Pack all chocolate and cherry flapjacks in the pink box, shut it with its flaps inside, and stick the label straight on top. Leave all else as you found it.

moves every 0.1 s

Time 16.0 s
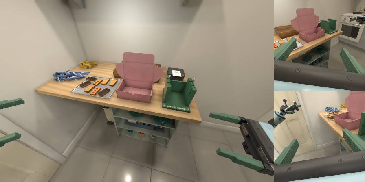C538 R558562284409507540540499592110e627593196 L416552291584507554551524418110e370587194 E499539

hold
B501502498
B505506494
B509512489
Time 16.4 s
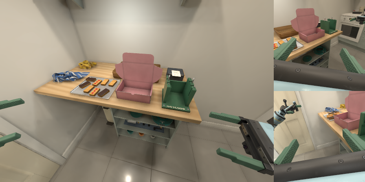C538 R558562284409507540540499592110e627593197 L416552291584507554551524418110e371587194 E499539

B514519483
B518525478
B522529474
B524531471
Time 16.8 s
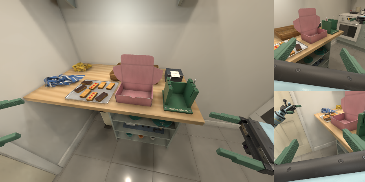C538 R558562284409507540540499591110e628593197 L416552291584507554551524418110e372587192 E499539

B526533468
B526535467
B526535468
B525533470
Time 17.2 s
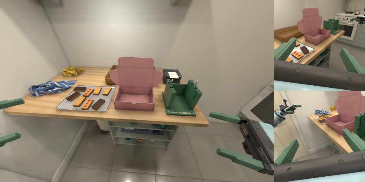C538 R558562284409507540540499591110e629593196 L416553291584507554551524418110e373587192 E499539

B523530472
B520526475
B516521479
B512516485
